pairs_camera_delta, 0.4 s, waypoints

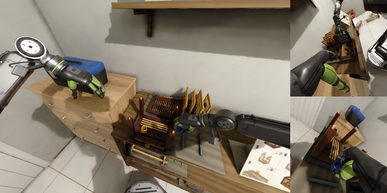R 199 185 547, -11 67 73, -85 -45 29, 26, tips 15 26 124, 23 68 125, 6 67 125, -10 43 56, -22 42 51. L -256 -2 439, 0 75 67, -100 5 -7, 96, tips 15 12 123, 21 -106 124, 4 -106 125, -13 -107 122, -28 -104 102. Base. Camera 1426, 0 -75 -67

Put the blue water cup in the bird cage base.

R: position x=-80 y=+7 z=+7 rotation rx=-4.0 ry=-13.3 rz=-17.5 grip=-14 thumb thumb_x=+1 thumb_y=+14 thumb_z=-3 index index_x=-1 index_y=-7 index_z=-2 middle middle_x=+1 middle_y=-7 middle_z=-3 ring ring_x=+0 ring_y=+0 ring_z=+0 little little_x=+0 little_y=+0 little_z=+0 | L: position x=-1 y=+0 z=+0 | base forward=+0 left=+0 turn_left=+0.0
